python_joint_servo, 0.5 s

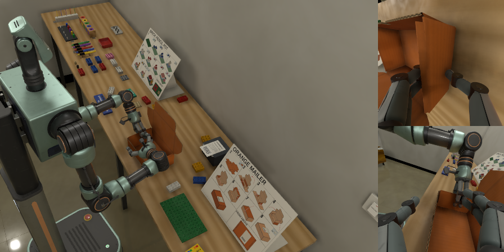R joints -2 6 97 77 -87 -13, 420 -51 896, 7 95 -32, 95 4 31, 85, tips 0 -51 145, 12 50 146, -12 50 146. L joints 17 -7 77 29 -91 -91, 512 48 798, 1 -59 -81, 7 81 -59, 21, tips 0 16 145, 12 -22 146, -12 -22 147. Torso joints 745. Base. Camera -194 -1079 2158, 49 53 -69, 77 -63 6
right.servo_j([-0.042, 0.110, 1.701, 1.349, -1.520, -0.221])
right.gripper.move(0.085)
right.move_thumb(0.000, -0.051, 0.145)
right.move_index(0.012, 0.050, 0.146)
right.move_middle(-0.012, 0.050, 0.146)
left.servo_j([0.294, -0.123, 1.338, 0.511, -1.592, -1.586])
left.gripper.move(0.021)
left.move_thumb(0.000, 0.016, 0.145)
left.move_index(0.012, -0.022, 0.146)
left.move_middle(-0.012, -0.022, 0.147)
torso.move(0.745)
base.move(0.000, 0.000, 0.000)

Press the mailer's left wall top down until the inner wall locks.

right.servo_j([-0.050, -0.116, 1.498, 1.345, -1.467, -0.119])
right.move_thumb(0.000, -0.052, 0.145)
right.move_index(0.012, 0.051, 0.146)
right.move_middle(-0.012, 0.051, 0.146)
left.servo_j([0.294, -0.123, 1.335, 0.512, -1.591, -1.587])
left.gripper.move(0.006)
left.move_thumb(0.000, 0.015, 0.145)
left.move_index(0.012, -0.019, 0.146)
left.move_middle(-0.012, -0.017, 0.145)
